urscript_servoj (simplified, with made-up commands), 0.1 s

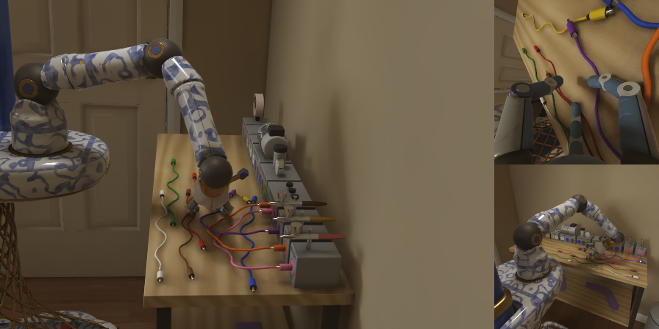R joints 10 69 -38 83 -110 -94 -163, 499 -104 23, 0 77 -64, -2 -64 -77, 48, tips 0 -32 147, 26 12 144, -31 16 146. Torso joints 532. Base. Camera 405 -1501 660, 13 93 -35, 99 -11 6
servoj([0.1752, 1.2076, -0.6580, 1.4502, -1.9251, -1.6425, -2.8376])
rq_move(168)
set_thumb([0.000, -0.032, 0.147])
set_index([0.026, 0.012, 0.144])
set_middle([-0.031, 0.016, 0.146])
set_torso([0.532])
set_base([0.000, 0.000, 0.0000])

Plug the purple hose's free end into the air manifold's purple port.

servoj([0.1771, 1.2105, -0.6587, 1.4482, -1.9264, -1.6387, -2.8391])
rq_move(134)
set_thumb([0.000, -0.033, 0.147])
set_index([0.032, 0.018, 0.146])
set_middle([-0.042, 0.034, 0.147])
set_base([0.000, 0.000, 0.0001])
